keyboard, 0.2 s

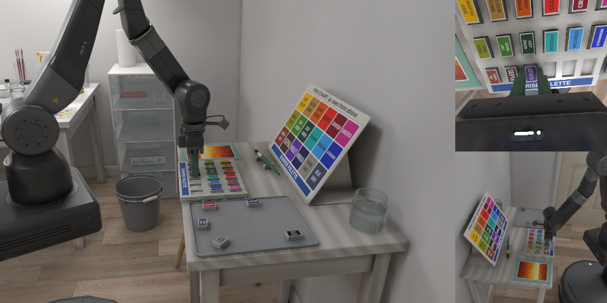R -90 463 961, 0 100 0, 15 0 -99, 19. Base. Camera 1292, 1 39 92, 100 -2 0

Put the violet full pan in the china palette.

> f2 z15
